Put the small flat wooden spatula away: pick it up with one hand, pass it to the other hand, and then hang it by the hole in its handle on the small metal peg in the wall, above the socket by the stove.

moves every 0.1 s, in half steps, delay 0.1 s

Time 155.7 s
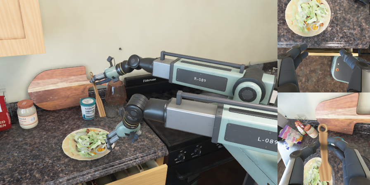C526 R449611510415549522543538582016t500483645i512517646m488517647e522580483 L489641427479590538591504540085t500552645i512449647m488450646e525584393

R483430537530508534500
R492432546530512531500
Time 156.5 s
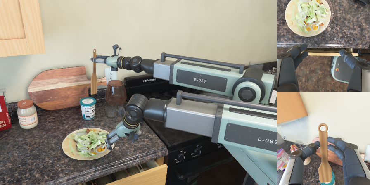C526 R449589529414508551552521583016t500483645i512517646m488517647e523583484 L489641427479590538591504540085t500552645i512449647m488450646e525584393

R549462562524538507500
R555472561521540505500
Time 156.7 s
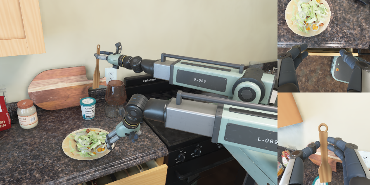C526 R453586535420501560559516579016t500483645i512517646m488517647e523583484 L489641427479590538591504540085t500552645i512449647m488450646e525584393

R561482560517542500500
R566494559513544495500
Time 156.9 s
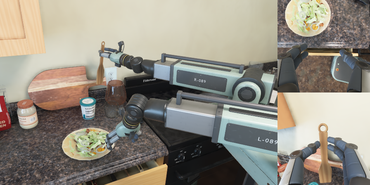C526 R458583540428496569568512572016t500483645i512517646m488517647e523584484 L489641427479590538591504540085t500552645i512449647m488450646e525584393

R571504555507544490500
R569514548504542488500
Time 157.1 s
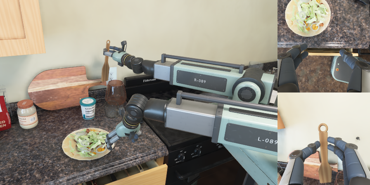C526 R463583545435494576575509565016t500483645i512517646m488517647e524584485 L489641427479590538591504540085t500552645i512449647m488450646e525584393

R563518539500536486500
R551518529499530487500
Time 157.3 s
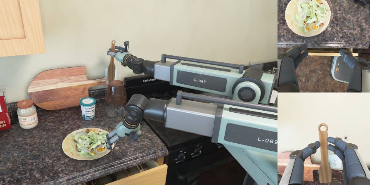C526 R471585551447496585585505553016t500483645i512517646m488517647e524585485 L489641427479590538591504540085t500552645i512449647m488450646e525584393

R538514519498522489500
R524510512497514493500
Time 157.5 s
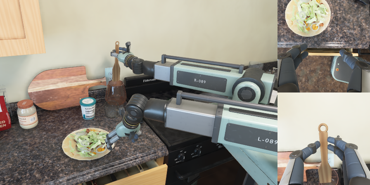C526 R475586553455498589589502545016t500483645i512517646m488517647e524585485 L489641427479590538591504540085t500552645i512449647m488450646e525584393

R512504504
R506500502500504497500
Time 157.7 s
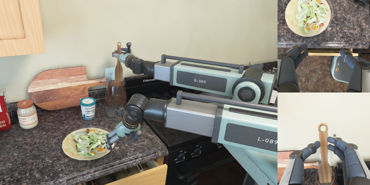C526 R477588554458500591591500542016t500483645i512517646m488516647e524585485 L489641427479590538591504540085t500552645i512449647m488450646e525584393

hold
Rt500515494m500485494
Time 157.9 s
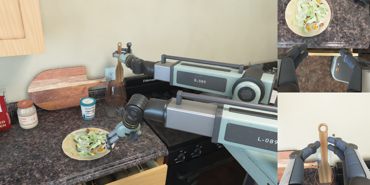C526 R478588555459500591591499541016t500483645i512517646m488516647e524585485 L489641427479590538591504540085t500552645i512449647m488450646e525584393

hold
hold
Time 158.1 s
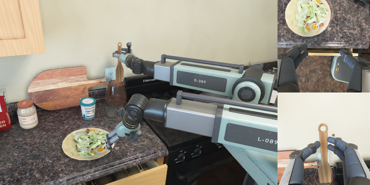C526 R478588555459500591591499541016t500483645i512517646m488516647e524585485 L489641427479590538591504540085t500552645i512449647m488450646e525584393

R499498504
R502498514
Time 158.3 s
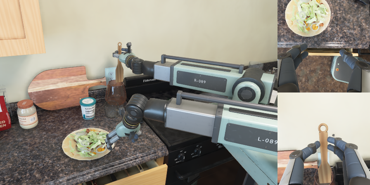C526 R478588555459500591591499541016t500483645i512517646m488516647e524585485 L489641427479590538591504540085t500552645i512449647m488450646e525584393

R504502532500500503500
R507504549
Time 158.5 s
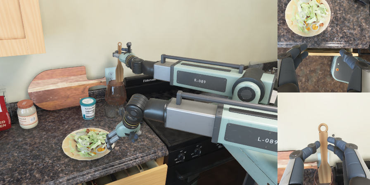C526 R478588556459500591591499541016t500483645i512517646m488516647e524585486 L489641427479590538591504540085t500552645i512449647m488450646e525584393

R508504562501500506500
R508504565502498504500
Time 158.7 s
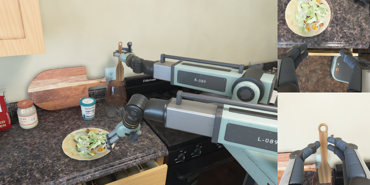C526 R479588561459500591591500541016t500483645i512517646m488516647e524586489 L489641427479590538591504540085t500552645i512449647m488450646e525584393

R508504565502498504500
R509506563502500504500
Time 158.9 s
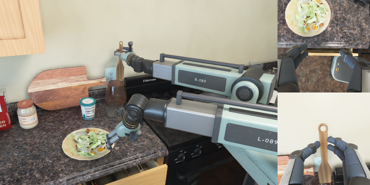C526 R479589567459499591591501541016t500483645i512517646m488516647e524587494 L489641427479590538591504540085t500552645i512449647m488450646e525584393

R508508562
R506512561502500504500
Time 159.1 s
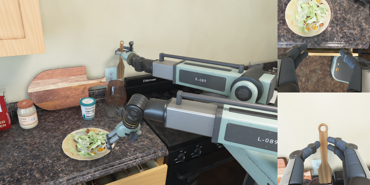C526 R480589571459498591591502542016t500483645i512517646m488516647e524588499 L489641427479590538591504540085t500552645i512449647m488450646e525584393

R505524548
R503540534500500503500
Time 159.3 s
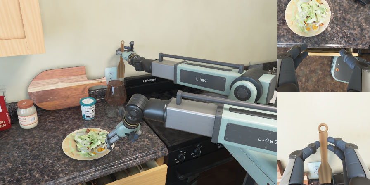C526 R480591578459497591591503541016t500483645i512517646m488516647e524589504 L489641427479590538591504540085t500552645i512449647m488450646e525584393

R500548517
R500548507
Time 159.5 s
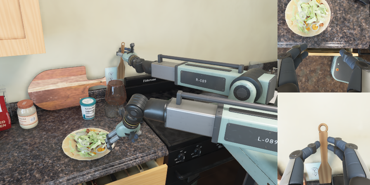C526 R481595581459496591591504541016t500483645i512517646m488516647e524592508 L489641427479590538591504540085t500552645i512449647m488450646e525584393

R500536500
R501524498
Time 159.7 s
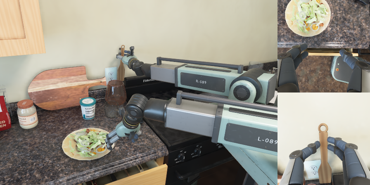C526 R481599582459496591591504541016t500483645i512517646m488516647e524596509 L489641427479590538591504540085t500552645i512449647m488450646e525584393

R500512497
hold
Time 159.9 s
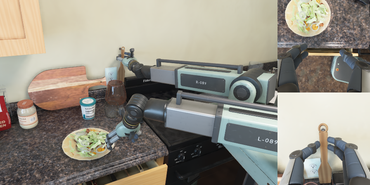C526 R481601582459496591591504541016t500483645i512517646m488516647e524598509 L489641427479590538591504540085t500552645i512449647m488450646e525584393

hold
R500498497
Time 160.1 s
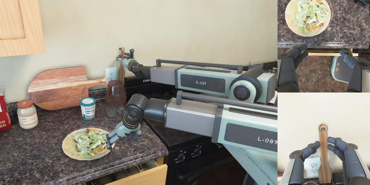C526 R481602582459496591591504541016t500483645i512517646m488516647e523599509 L489641427479590538591504540085t500552645i512449647m488450646e525584393

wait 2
R499498502
R497498505
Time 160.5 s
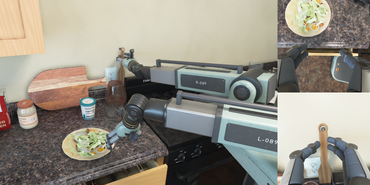C526 R480602582459497591591504541016t500483645i512517646m488516647e523599509 L489641427479590538591504540085t500552645i512449647m488450646e525584393

R496500509
R496500509503500500500
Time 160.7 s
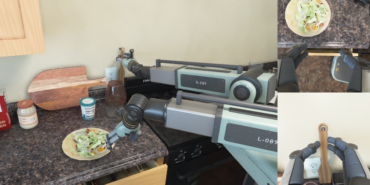C526 R480602582459497591591504541016t500483645i512517646m488516647e523599509 L489641427479590538591504540085t500552645i512449647m488450646e525584393

R496502509
R494502508501500498500
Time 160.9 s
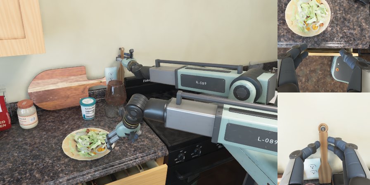C526 R480603583459496591591503541016t500483645i512517646m488516647e523600510 L489641427479590538591504540085t500552645i512449647m488450646e525584393

R493502510
R493502510498500499500
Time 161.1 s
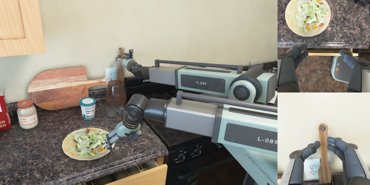C526 R479603584459496591591503541016t500483645i512517646m488516647e522600511 L489641427479590538591504540085t500552645i512449647m488450646e525584393

R495502511497500498500
R496502509
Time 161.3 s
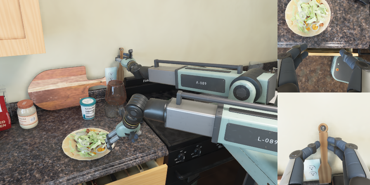C526 R479604586459497591591503541016t500483645i512517646m488516647e521600512 L489641427479590538591504540085t500552645i512449647m488450646e525584393

R497504508498500496500
R498506506501500496500
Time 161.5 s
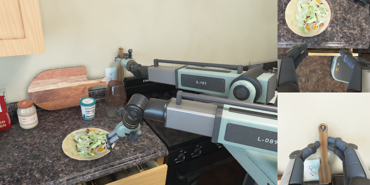C526 R478604587459498591591503541016t500483645i512517646m488516647e521600513 L489641427479590538591504540085t500552645i512449647m488450646e525584393

R500506503501500496500
hold
